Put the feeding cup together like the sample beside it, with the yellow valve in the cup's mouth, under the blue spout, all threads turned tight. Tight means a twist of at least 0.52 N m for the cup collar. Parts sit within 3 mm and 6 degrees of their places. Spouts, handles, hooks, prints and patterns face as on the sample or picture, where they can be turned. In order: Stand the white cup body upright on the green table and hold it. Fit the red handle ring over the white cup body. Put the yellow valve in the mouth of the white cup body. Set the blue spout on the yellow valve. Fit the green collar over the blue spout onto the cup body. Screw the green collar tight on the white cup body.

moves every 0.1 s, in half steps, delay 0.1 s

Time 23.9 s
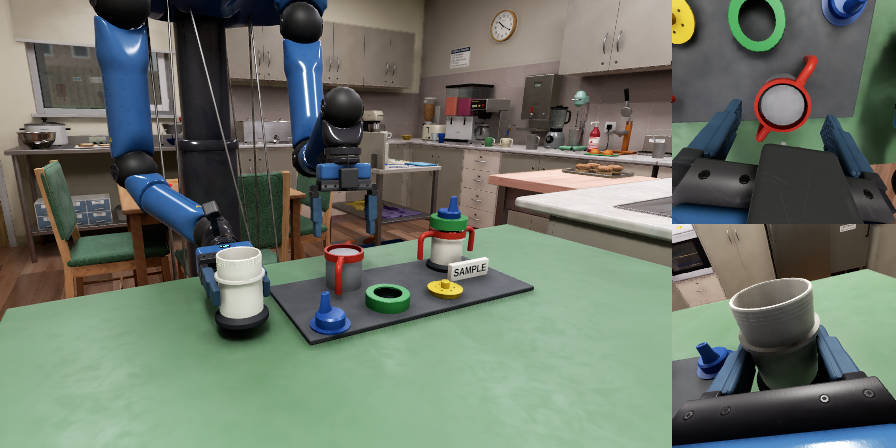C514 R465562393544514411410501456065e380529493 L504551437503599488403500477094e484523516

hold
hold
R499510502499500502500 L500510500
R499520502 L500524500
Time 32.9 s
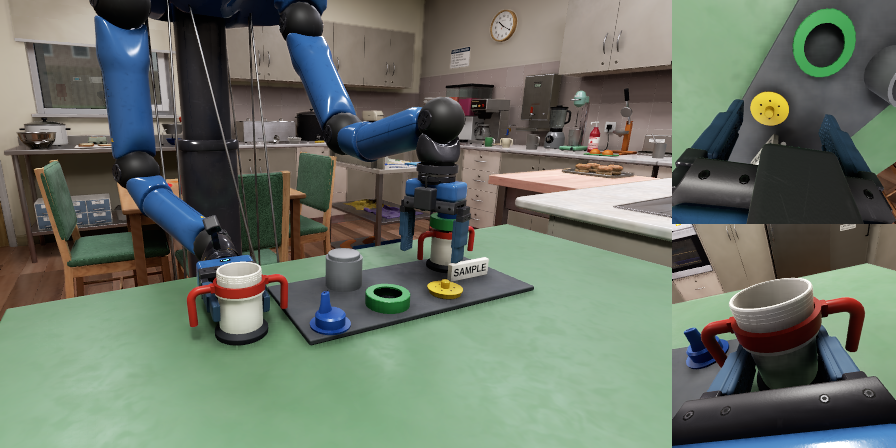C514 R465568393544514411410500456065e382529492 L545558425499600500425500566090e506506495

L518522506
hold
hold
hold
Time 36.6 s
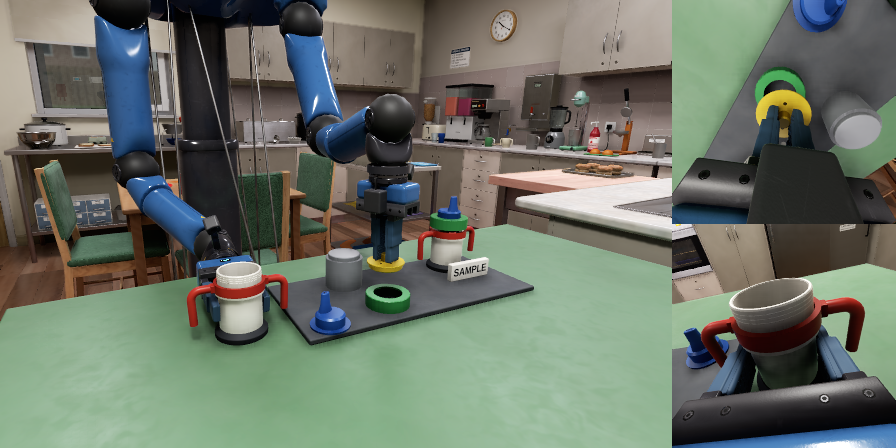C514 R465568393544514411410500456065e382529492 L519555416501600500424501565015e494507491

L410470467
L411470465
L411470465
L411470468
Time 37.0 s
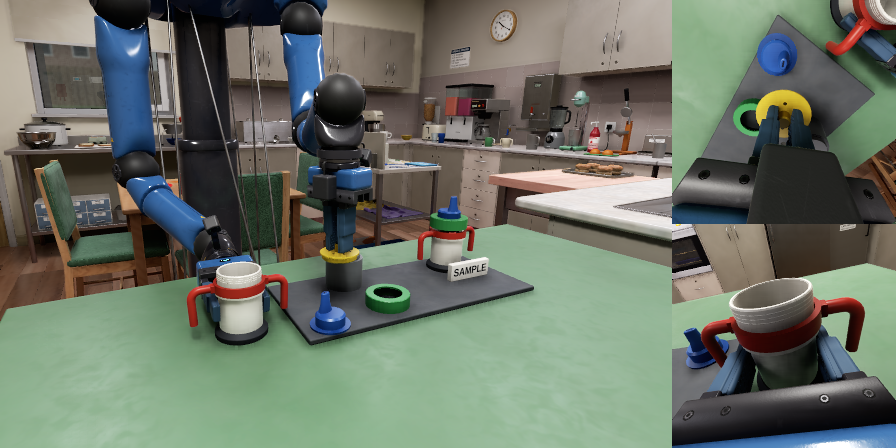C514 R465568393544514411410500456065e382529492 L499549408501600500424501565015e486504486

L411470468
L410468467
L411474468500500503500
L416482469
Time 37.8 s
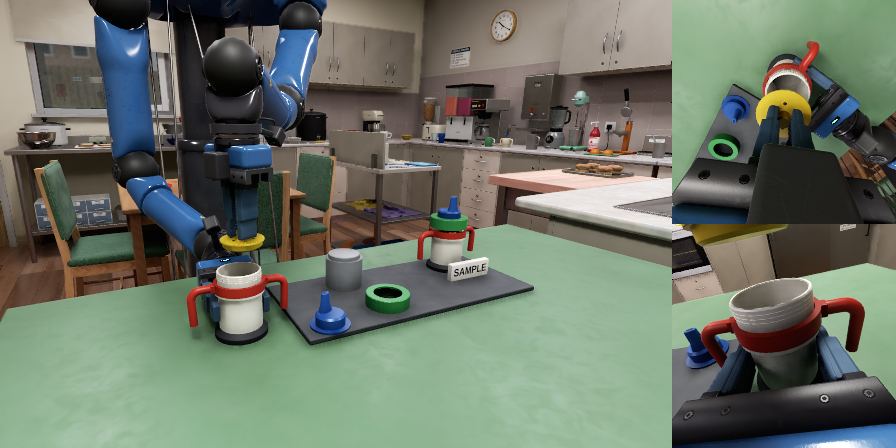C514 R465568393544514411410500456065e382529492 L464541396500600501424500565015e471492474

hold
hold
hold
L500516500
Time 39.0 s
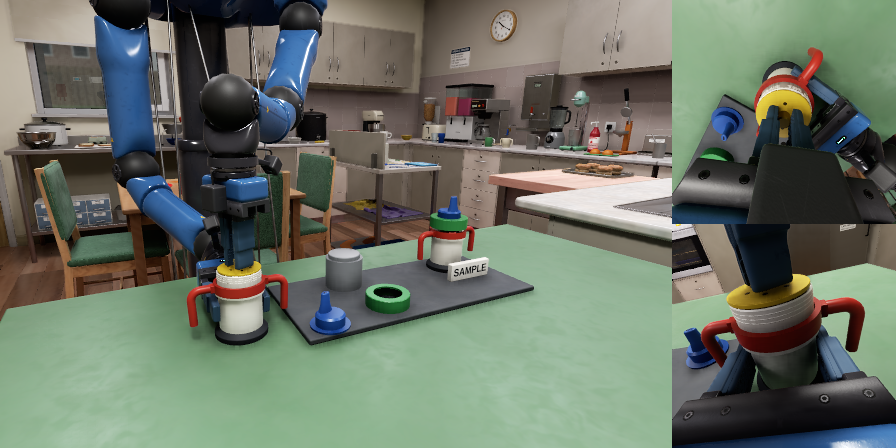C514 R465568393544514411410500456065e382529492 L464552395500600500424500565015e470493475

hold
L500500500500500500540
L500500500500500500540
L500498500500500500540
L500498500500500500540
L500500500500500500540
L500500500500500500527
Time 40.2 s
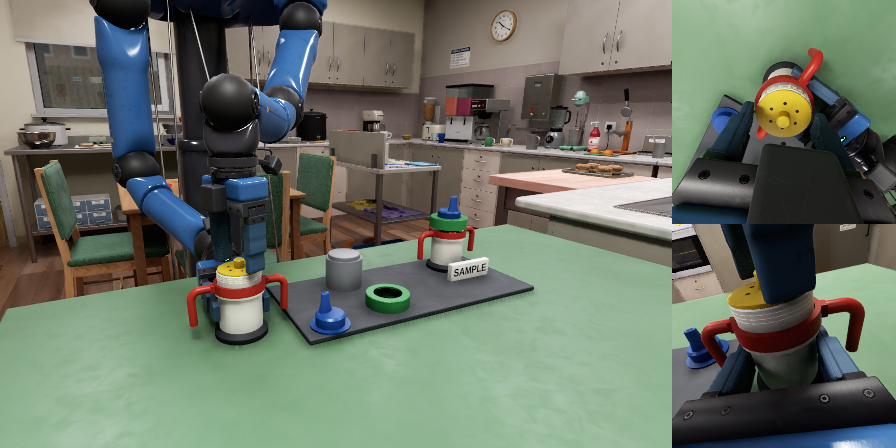C514 R465568393544514411410500456065e382529492 L464551395500600500424500565068e470493475

L500476500
L514462501499500502500
L540456503498500503500
L565470504496500505500
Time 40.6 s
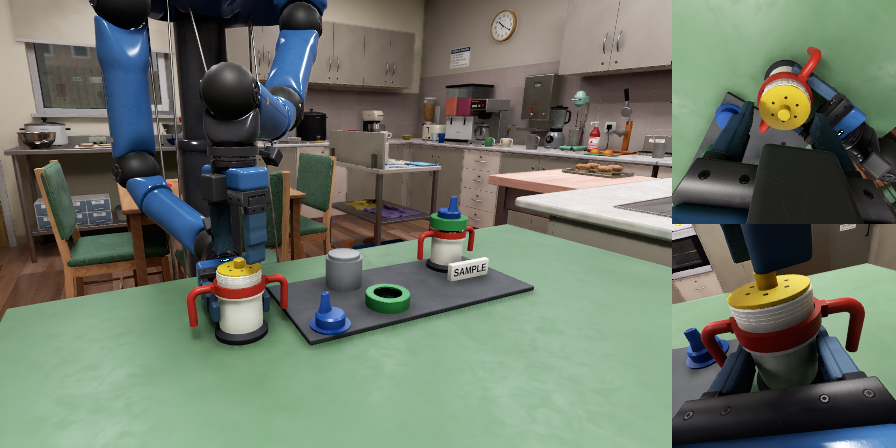C514 R465568393544514411410500456065e382529492 L465547395500600499424500565068e471494475

L586494502495500504500
L595518504494500505500
L593530503494500505500
L583544503494500505500
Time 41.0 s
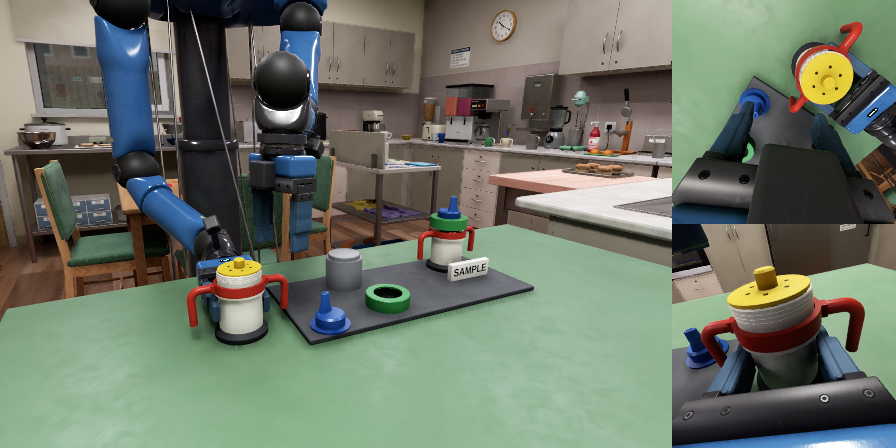C514 R465568393544514411410500456065e382529492 L482545396496600495424500565068e480497478

L566558502495500504500
L544556501495500504500
L522544501
L507528500
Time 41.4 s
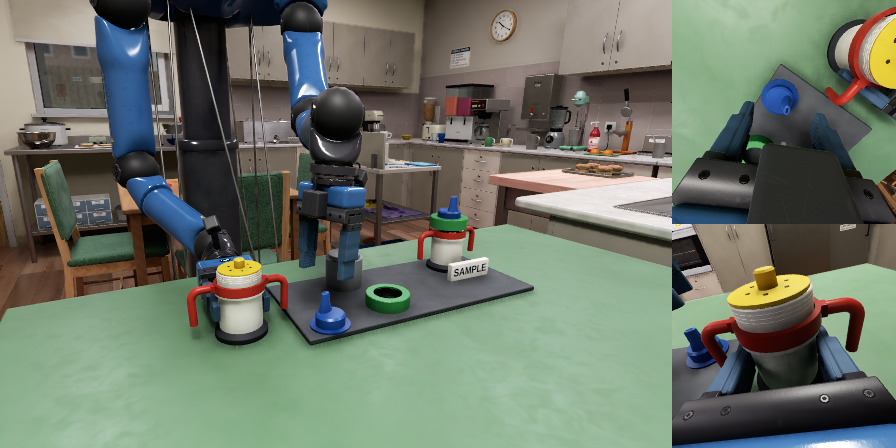C514 R465568393544514411410500456065e382529492 L497556396492599491424500565068e488499480

L500512500
L500502500
hold
hold
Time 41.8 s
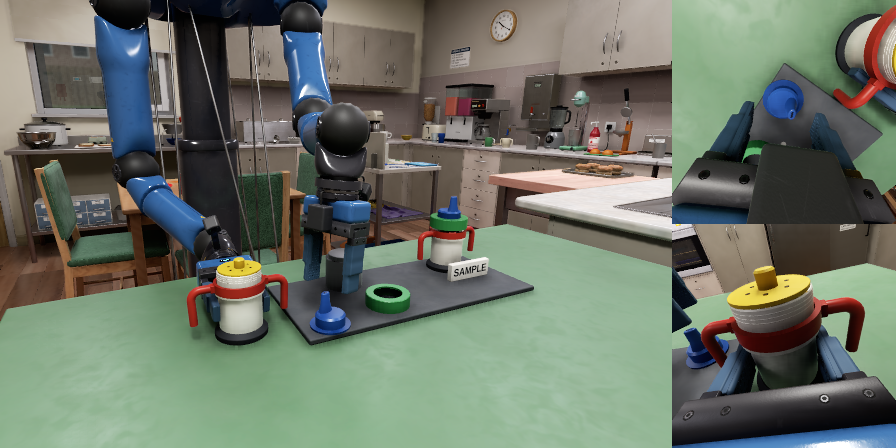C514 R465568393544514411410500456065e382529492 L498560397492599491424500565068e488499481

L500514500
L500532500
L499550502
L500560500
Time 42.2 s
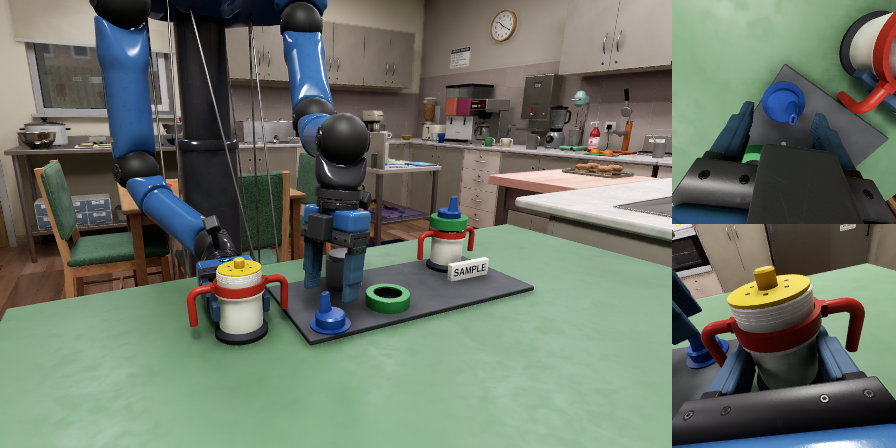C514 R465568393544514411410500456065e382529492 L498565396493599491424500565068e488499480

L500550500
L500532500
L499516502
hold
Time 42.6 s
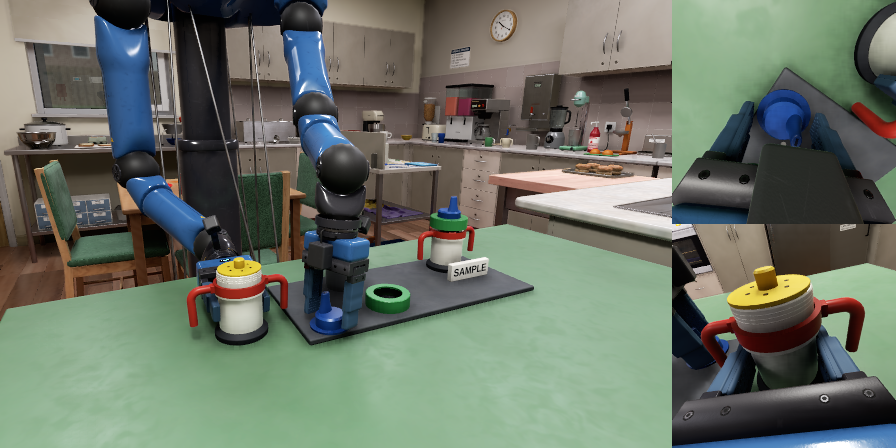C514 R465568393544514411410500456065e382529492 L498575397492599491424500565068e489496478

hold
hold
L500500500500500500475
hold
hold
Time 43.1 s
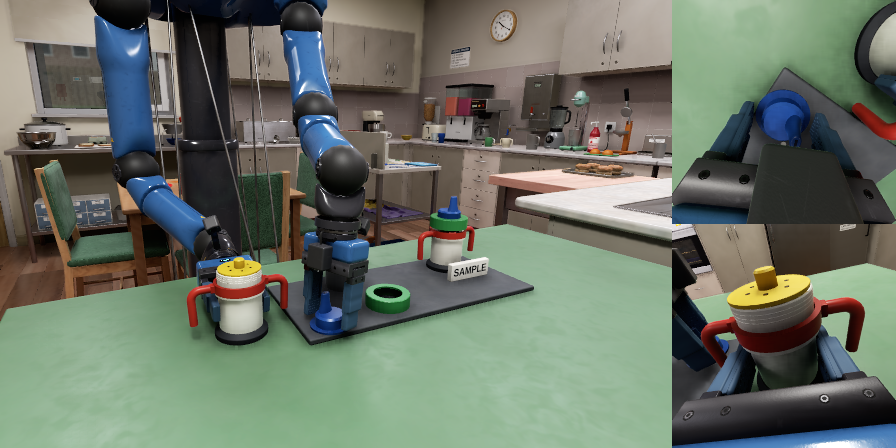C514 R465568393544514411410500456065e382529492 L498575397493599491424500565068e489496478

hold
hold
hold
L500490500
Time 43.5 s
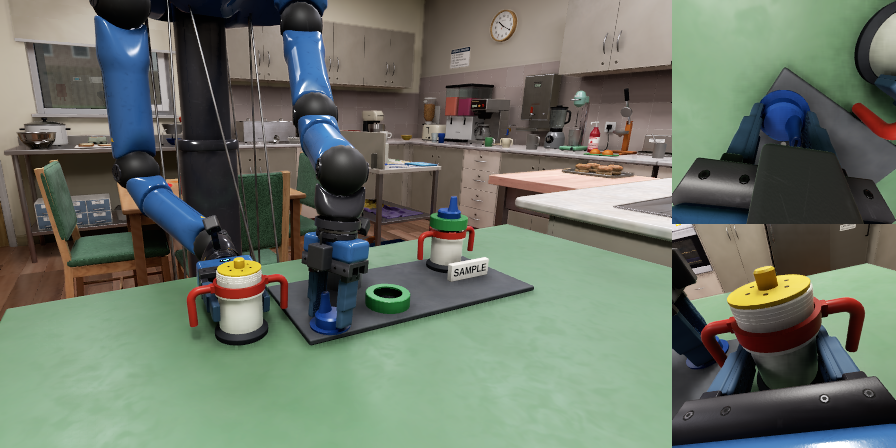C514 R465568393544514411410500456065e382529492 L498575397493599491424500565047e489496478

L500478500
L500464500502484501500
L497450500506458502500
L493446500509438502500
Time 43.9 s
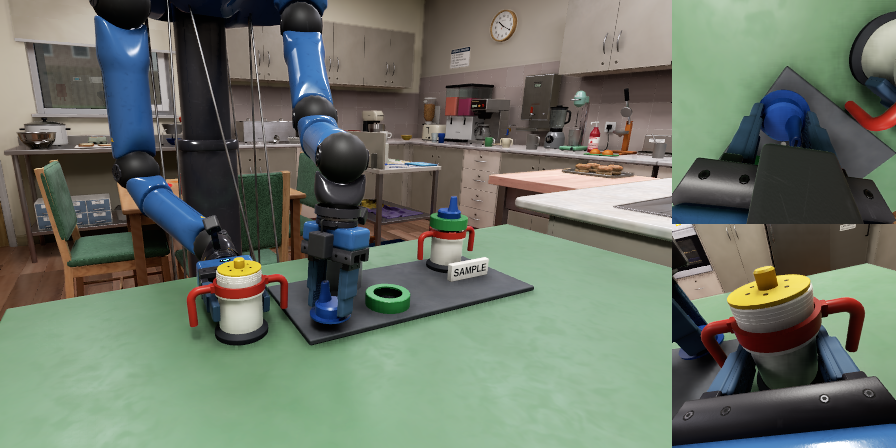C514 R465568393544514411410500456065e382529492 L498569397493599491418499558047e488498480

L490448500510426500500
L486452499510420500500
L482456501507418500500
L477460500506418499500
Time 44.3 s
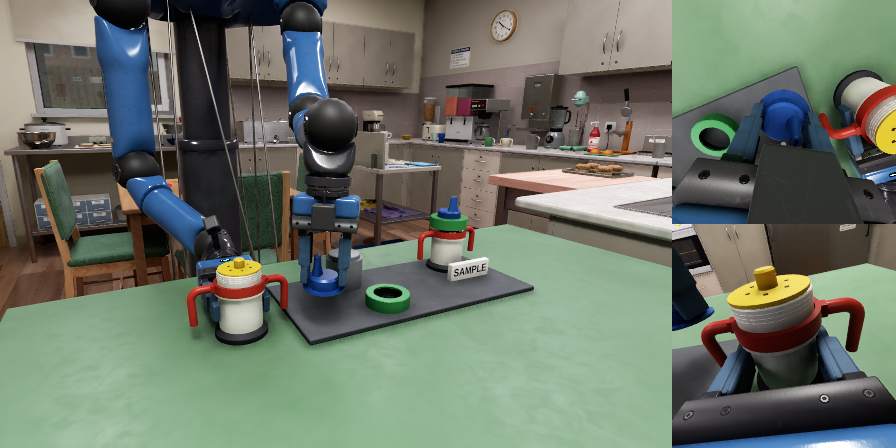C514 R465568393544514411410500456065e382529492 L495557396497600494400497504047e486497479

L473462500506418499500
L470464497507418498500
L466468499505418496500
L461470498502418497500
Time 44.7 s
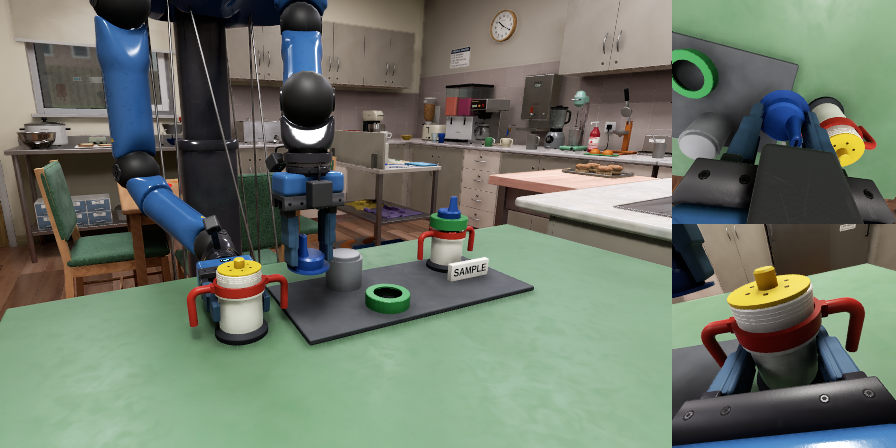C514 R465568393544514411410500456065e382529492 L489549396501600498417500445047e483496477

L458474499502418497500
L458478499504418495500
L458480499502418494500
L460478497500418493500
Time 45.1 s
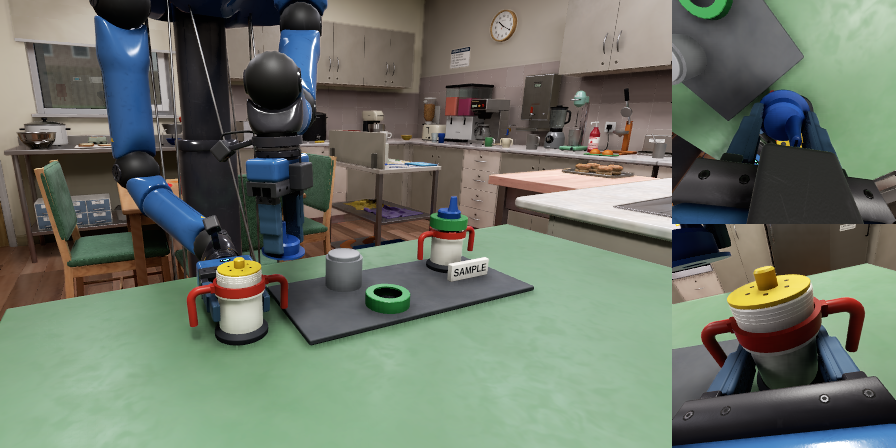C514 R465568393544514411410500456065e382529492 L480544396505600502465503406047e477493475

L456480499498420493500
L454482498498420493500
L457486497499424492500
L461494498498438493500
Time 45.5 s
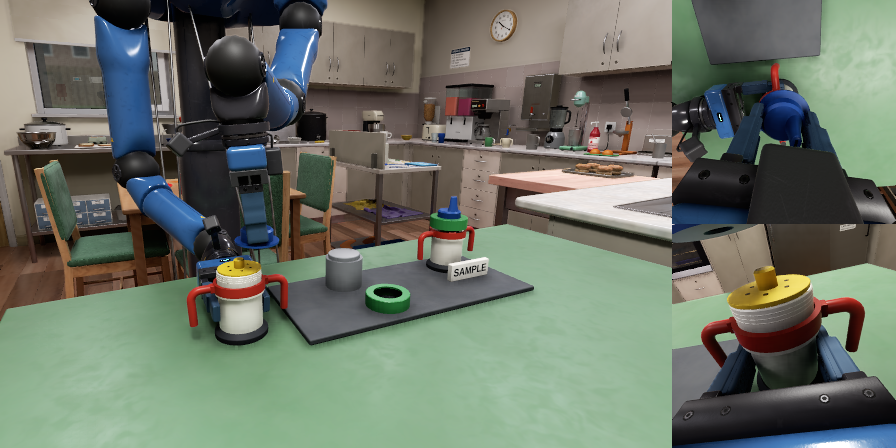C514 R465568393544514411410500456065e382529492 L470540396508600505525503403047e472490473

L466506499498460496500
L477512500500480497500
hold
L498500499
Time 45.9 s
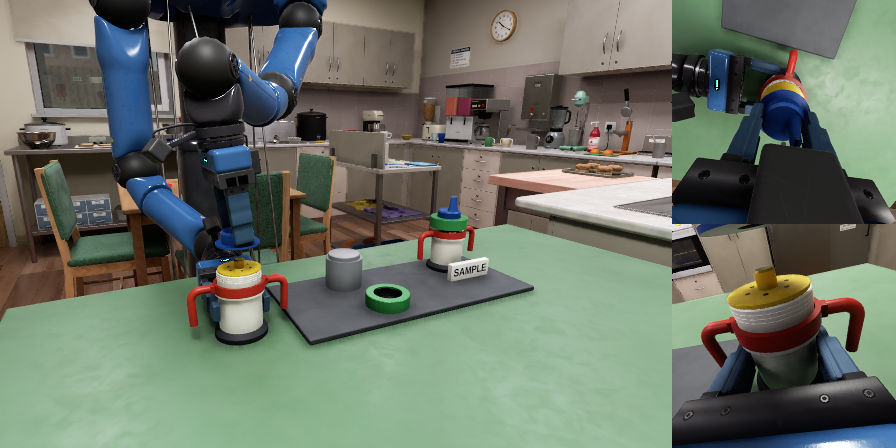C514 R465568393544514411410500456065e382529492 L464541395511599507550501413047e467487471

hold
hold
L499512502
L499526502
L499536502
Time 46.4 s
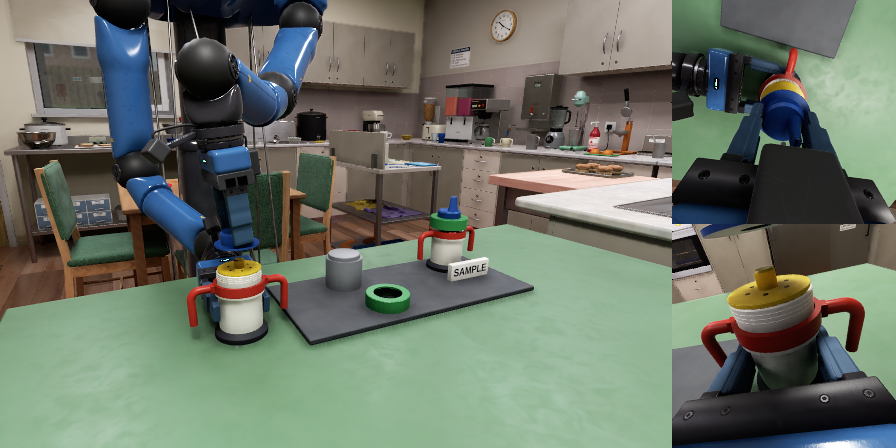C514 R465568393544514411410500456065e382529492 L464542395510599506550500413047e467487471

L500536500
L500528500
L500518500
hold
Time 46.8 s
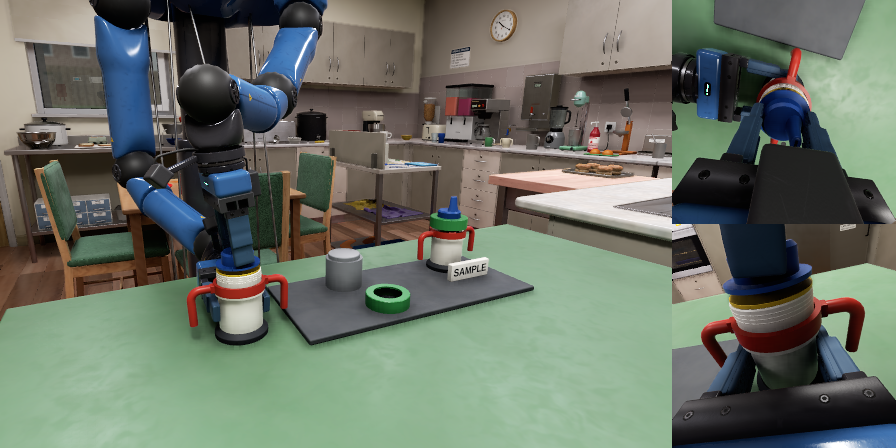C514 R465568393544514411410500456065e382529492 L464549396510599507550501413047e467487471

hold
L500500500500498500540
L500500500500498500540
L500500500500500500540
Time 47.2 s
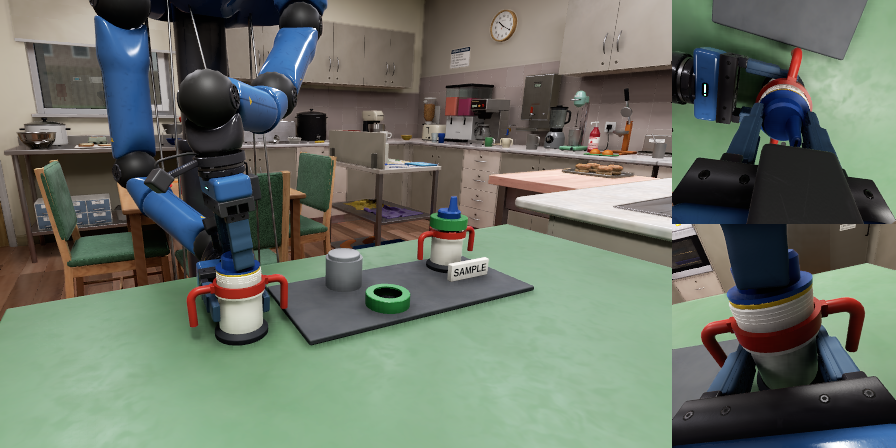C514 R465568393544514411410500456065e382529492 L464550396510599507550500414047e467487471

L500500500500500500540
L500500500500500500537
hold
hold
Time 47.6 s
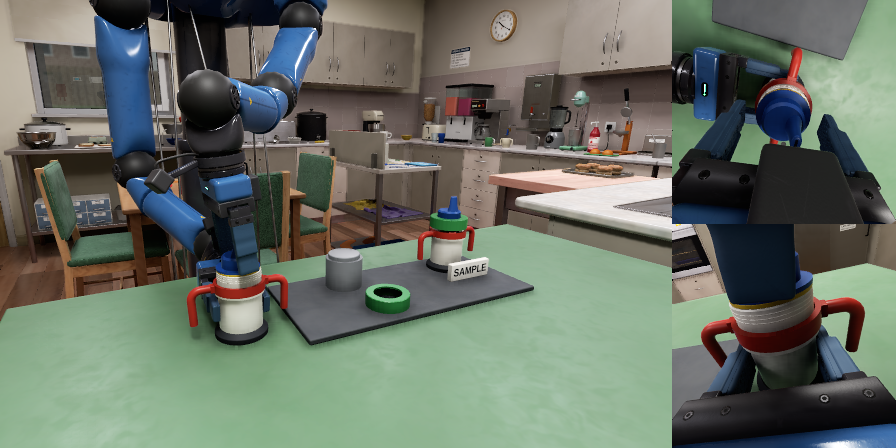C514 R465568393544514411410500456065e382529492 L464550396510599507550501414088e467487471

hold
L500496500
L500482500
L506468502
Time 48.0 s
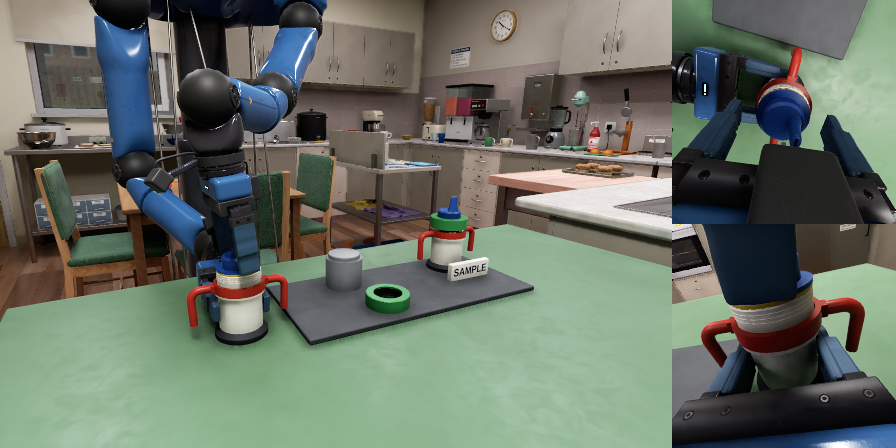C514 R465568393544514411410500456065e382529492 L464549396510599507550501414094e467487471

L526462509497496500500
L550468517497490500500
L575492527498478503500
L591518532495470504500
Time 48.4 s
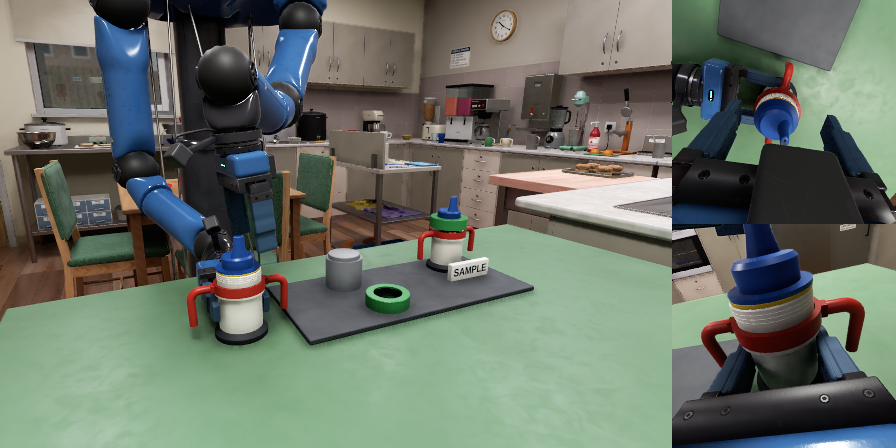C514 R465568393544514411410500456065e382529492 L471542398509599505555499416094e470491474

L597532534495466504500
L596534532496464502500
L594532531496464502500
L593532533496466505500
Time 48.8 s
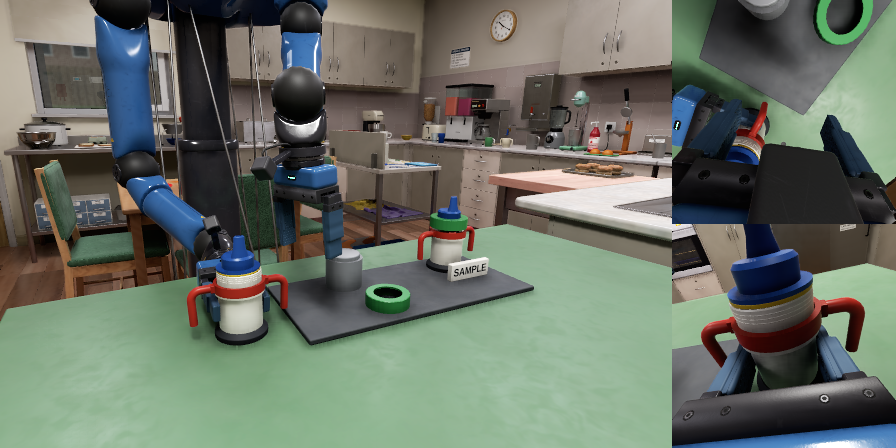C514 R465568393544514411410500456065e382529492 L492549405506600503575498434094e481501481

L595534534496466505500
L595536534495466504500
L587538531495468504500
L577540528498474503500
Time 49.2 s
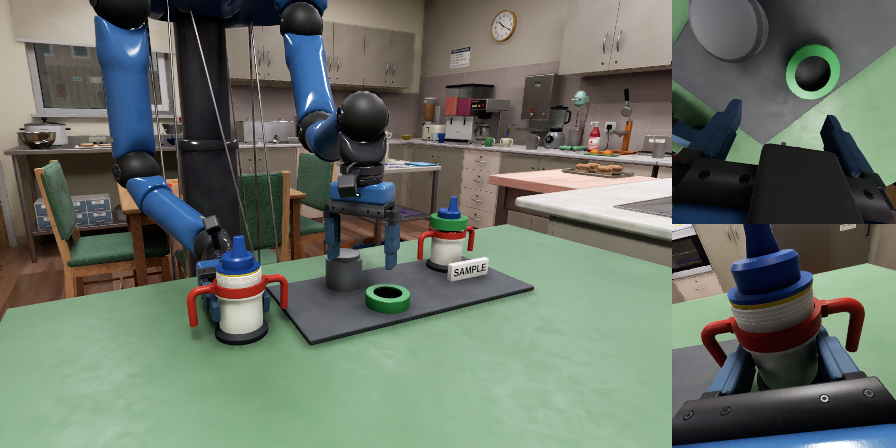C514 R465568393544514411410500456065e382529492 L513557412501600501590499456094e491506488

L554538518499484502500
L528532509500492500500
L510518503
hold
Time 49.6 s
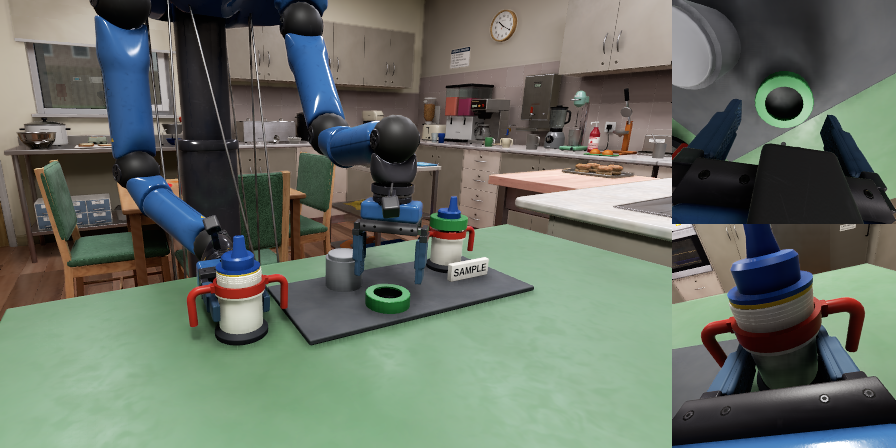C514 R465568393544514411410500456065e382529492 L523565416500600500594500466094e496507491

hold
hold
hold
L499512502
L499526502
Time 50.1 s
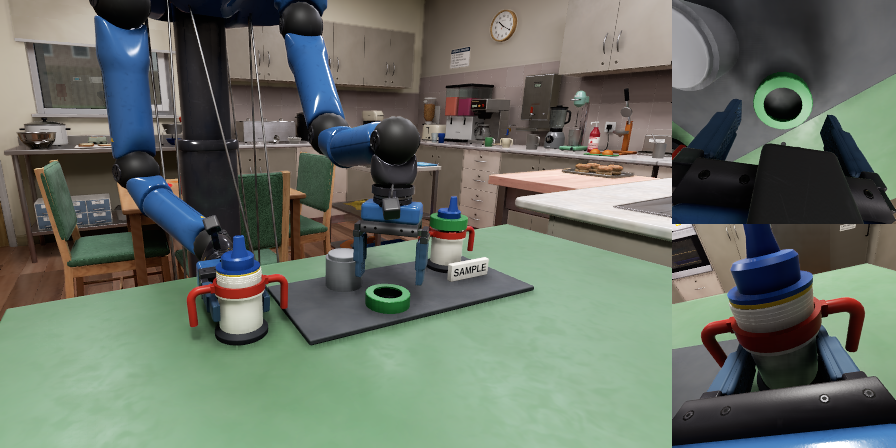C514 R465568393544514411410500456065e382529492 L523565416500600500594500466094e496507491

L499538502
L499544502
L499536502
L500524500
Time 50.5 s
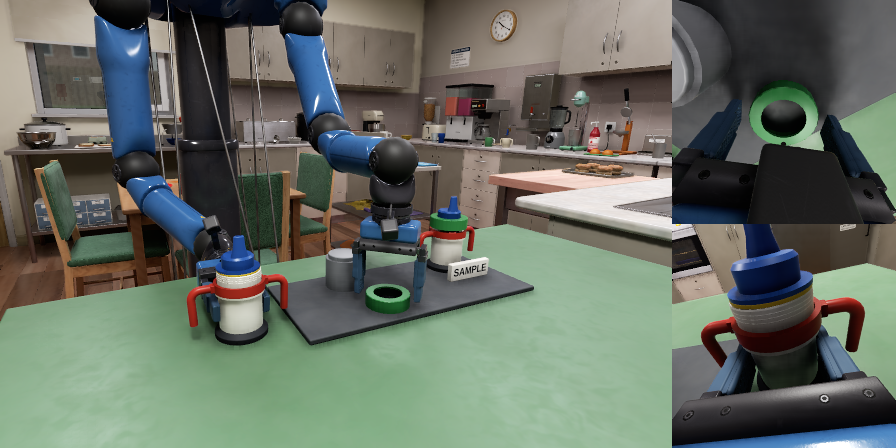C514 R465568393544514411410500456065e382529492 L523574416500600500594500466094e496507491

L500510500
L500502500
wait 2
L500500500500500500477
hold
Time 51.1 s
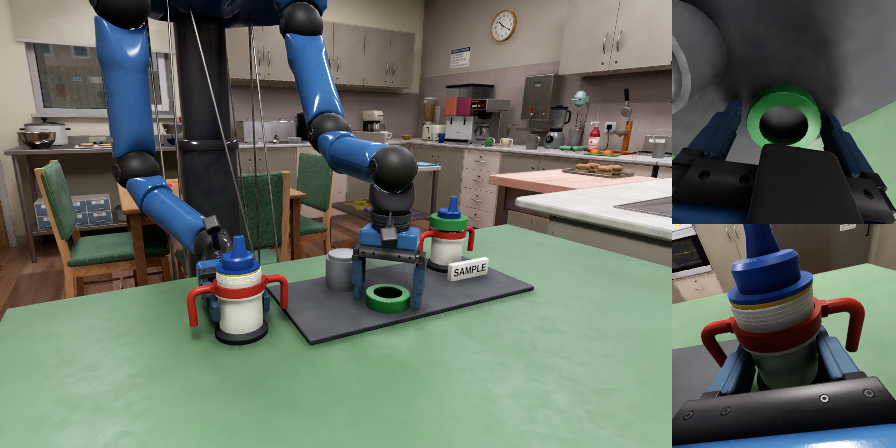C514 R465568393544514411410500456065e382529492 L523576416500600500594500466094e496506491

hold
hold
hold
hold
L500496500
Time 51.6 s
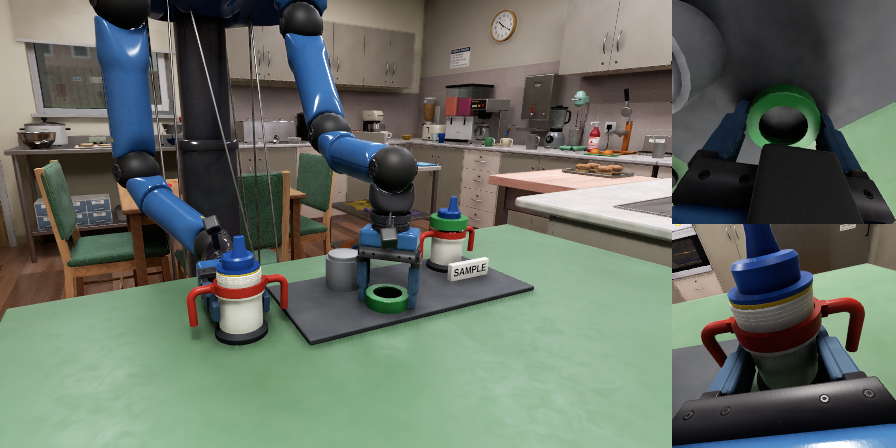C514 R465568393544514411410500456065e382529492 L523576416500600500594500466077e496506491

L500484500
L497470500
L485448494
L468430489
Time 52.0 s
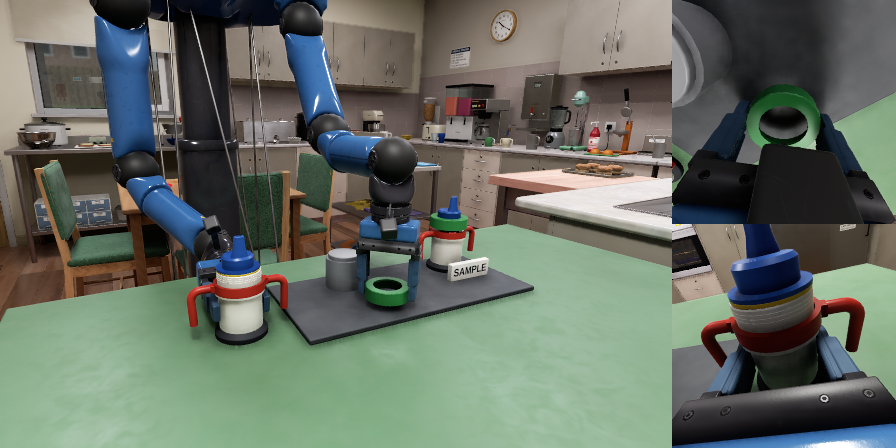C514 R465568393544514411410500456065e382529492 L522571416500600500594500466077e496507491

L449426481
L430432477
L420436473
L417440470502502501500
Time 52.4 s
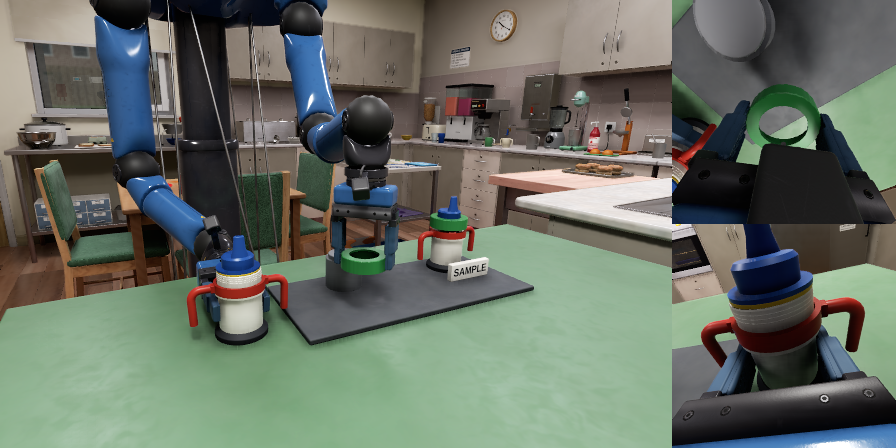C514 R465568393544514411410500456065e382529492 L510555412500600500594500466077e492507489

L416442469
L414444471
L414444471
L416444472500502500500
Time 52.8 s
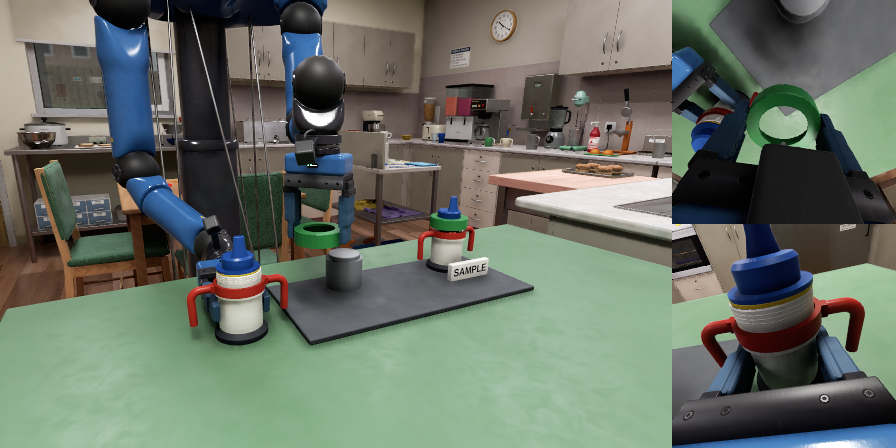C514 R465568393544514411410500456065e382529492 L491543405500600500594500465077e484502483

L416444472
L416448469
L417468470
L424494475
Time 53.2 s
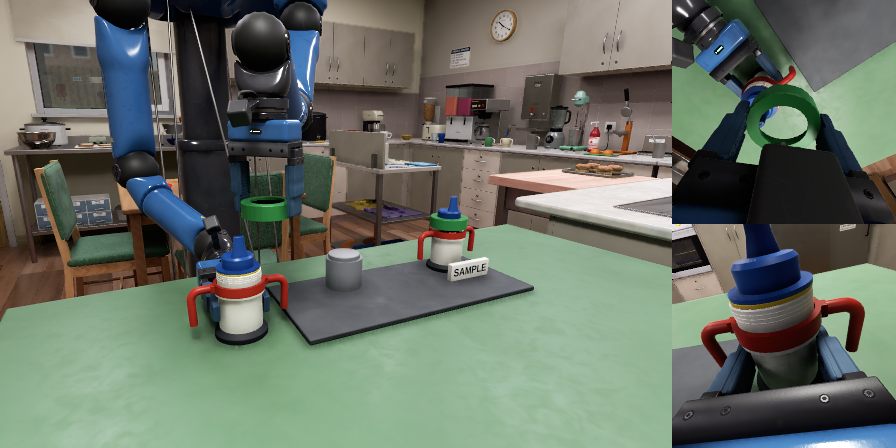C514 R465568393544514411410500456065e382529492 L472531398500600500593500464077e475495476

L450516483
L480528493
L498522499
L502508501
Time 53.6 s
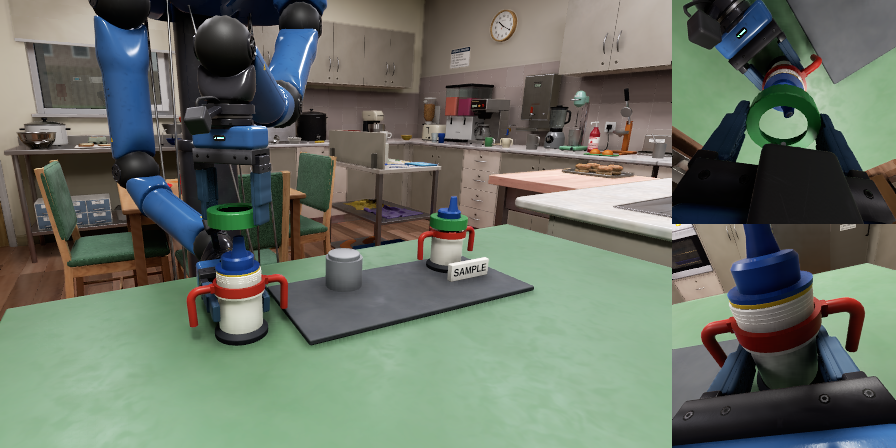C514 R465568393544514411410500456065e382529492 L463535395500600501593500464077e470491473

hold
hold
L500512500
L500528500
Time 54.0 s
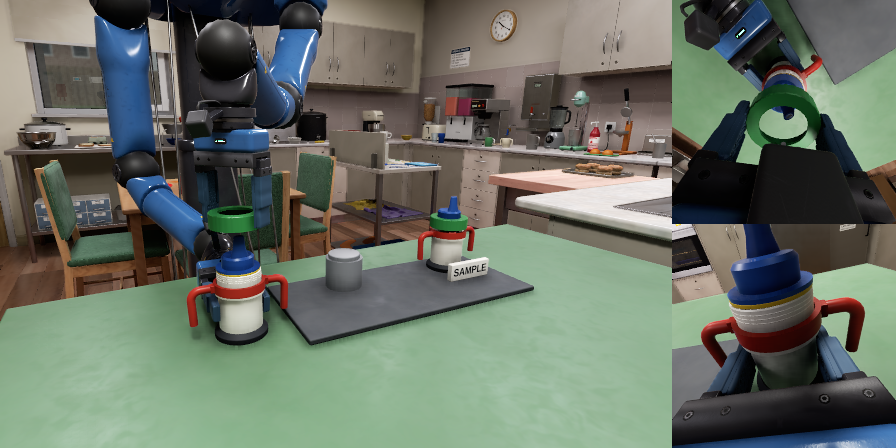C514 R465568393544514411410500456065e382529492 L463535395500600500593500464077e470491474

L500544500
L500552500
L500552500
L500546500
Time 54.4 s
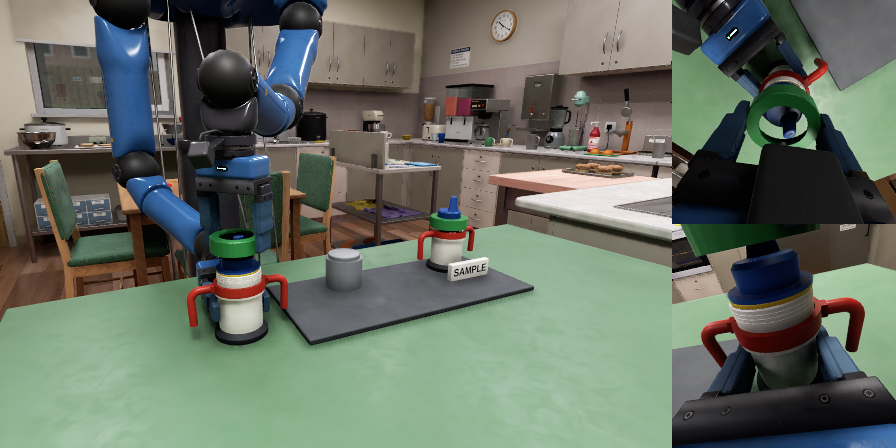C514 R465568393544514411410500456065e382529492 L463546395500600501593500464077e470492474

L499534502
L499522502
L500514500
L500512500
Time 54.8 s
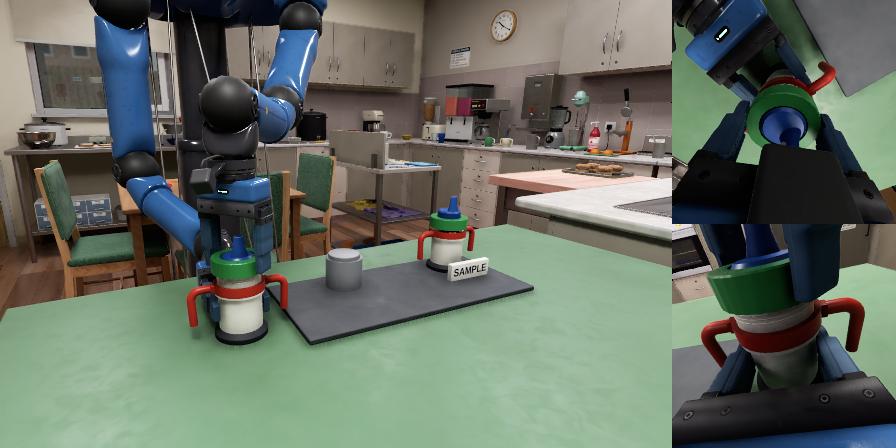C514 R465568393544514411410500456065e382529492 L463553396500600500593500464077e470493475

L500506500
L500502500
hold
hold
L500500500500546500500
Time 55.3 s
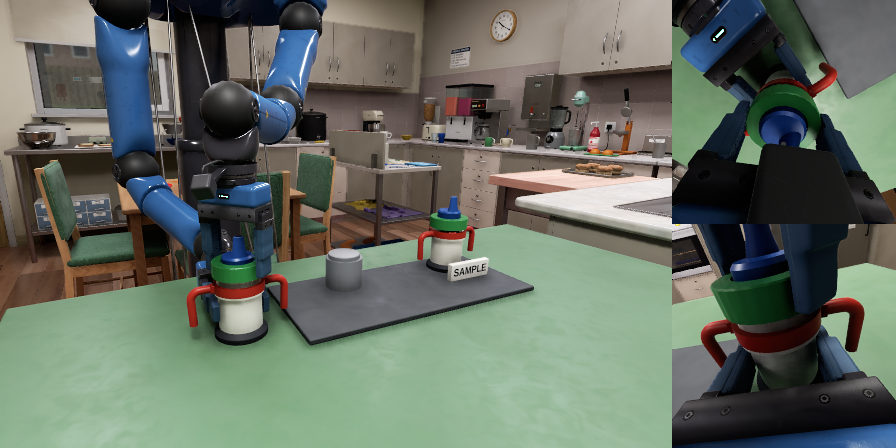C514 R464568393544514411410500456065e382529492 L463554395500600500593500464077e470493475

L500500500500592500500
L500500500500608500500
L500500500500608500500
L500500500500608500500
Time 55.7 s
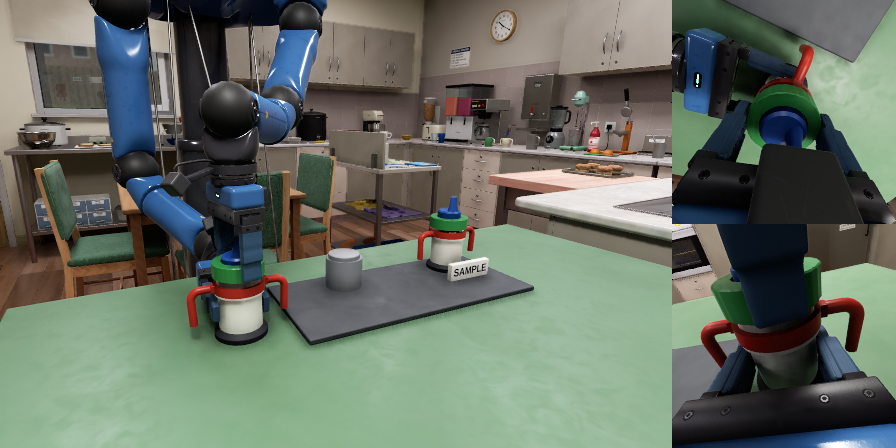C514 R464568393544514411410500456065e382529492 L463554395500600500552500415077e470493475

L500500500500608500500
L500500500500608500500
L500500500500608500500
L500500500502608501500
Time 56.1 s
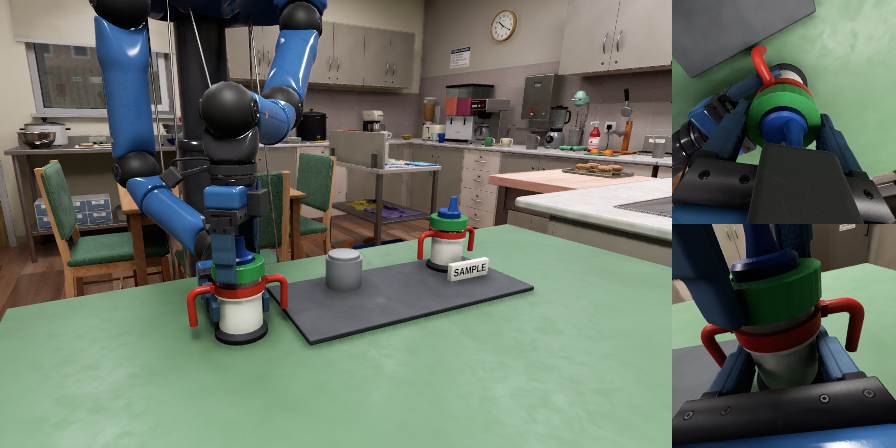C514 R464568393544514411410500456065e382529492 L463554395500600500473500404077e470493475

L500500500502608501500
L499500502500608500500
L499500502501608498500
L499500502503608500500
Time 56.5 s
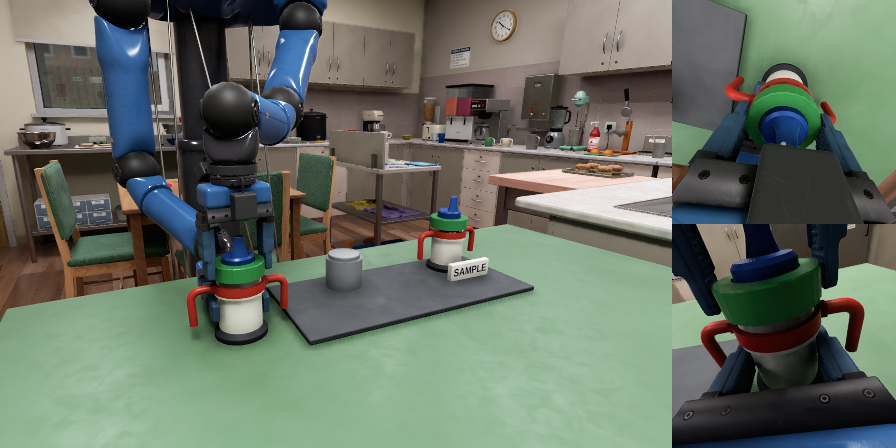C514 R464568393544514411410500456065e382529492 L463554395500600499411500454077e470493475

L500500500503608500500
L502500501501608498500
L502500501501608498500
L502500501501608498500
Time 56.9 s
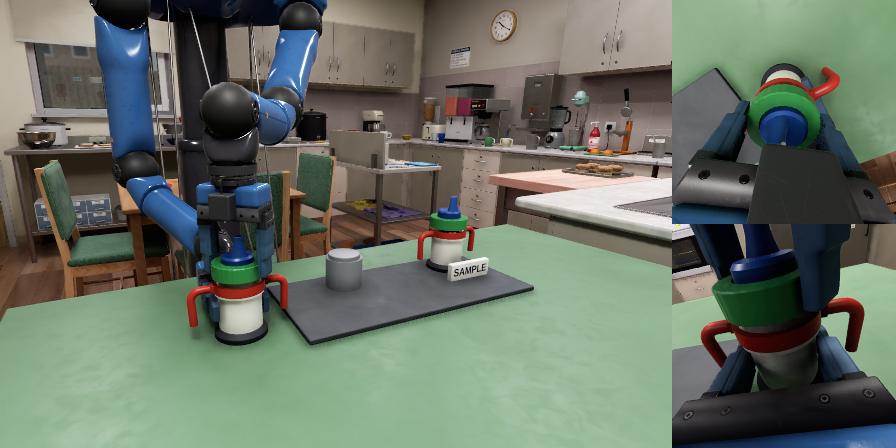C514 R464568393544514411410500456065e382529492 L463554395500600500406500534077e470493475

L502500501501608498500
L502500501501608498500
L502500501502608497500
L500500500502608497500
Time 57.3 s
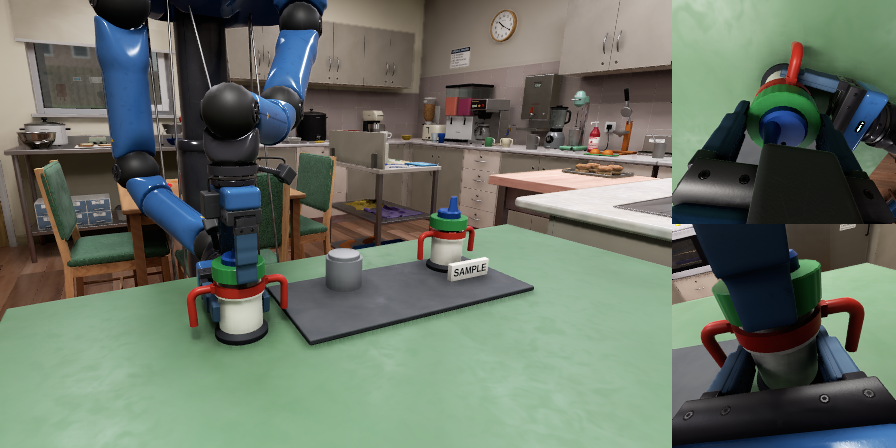C514 R465568393544514411410500456065e382529492 L463554395500600500461500592077e470493475

L500500500501608498500
L500500500501608498500
L500500500501608498500
L500500500501608498500
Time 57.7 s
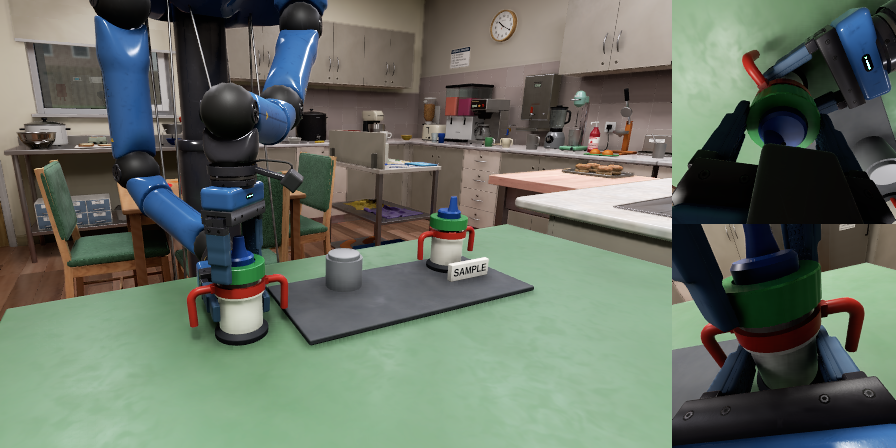C514 R465568393544514411410500456065e382529492 L463554395500600500541500591077e470493475

L500500500501608498500
L500500500501608498500
L500500500501600498500
L500500500501562498500
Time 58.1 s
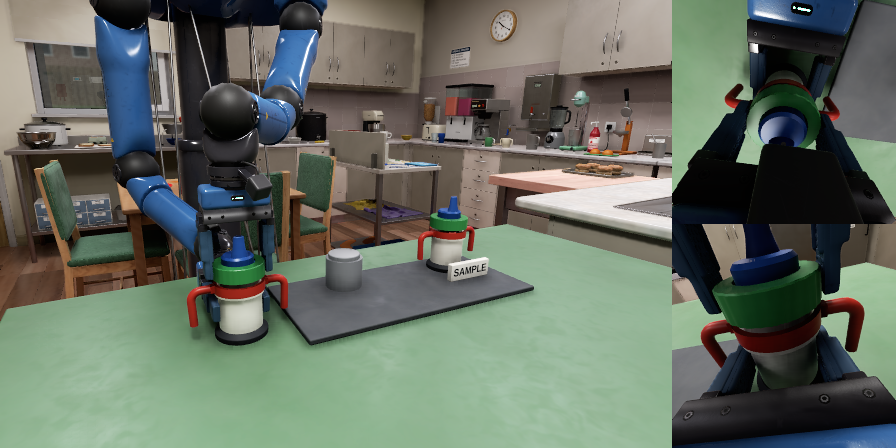C514 R465568393544514411410501456065e382529492 L463555395500600500595500532077e470493475

L500500500501522498500
hold
hold
L500500500500500500511
hold
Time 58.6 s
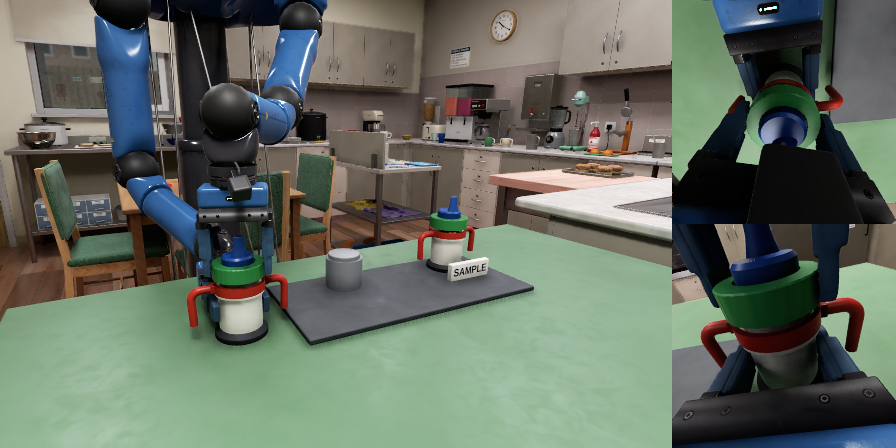C514 R465568393544514411410501456065e382529492 L463555395500600500599500515077e470493475

hold
hold
L500500500500492500500
L500500500500454500500
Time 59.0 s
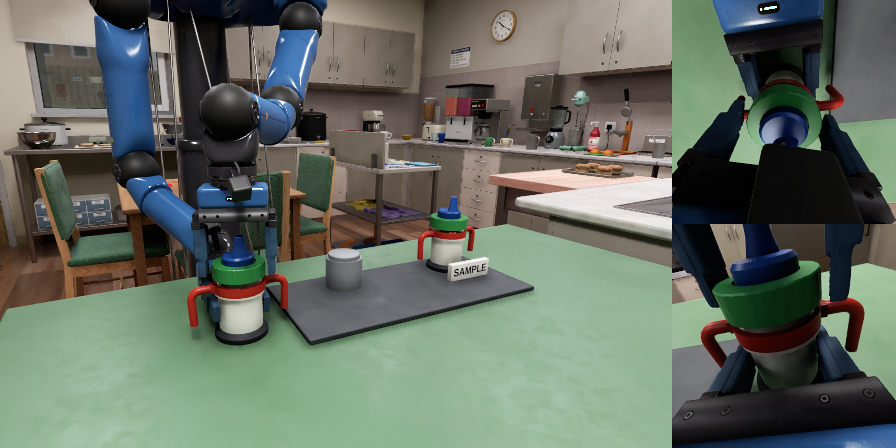C514 R465568393544514411410500456065e382529492 L463555395500600500599500514088e470493475

L502500501500414500500
L502500501500396500500
L500500500500394500500
L500500500500392500500
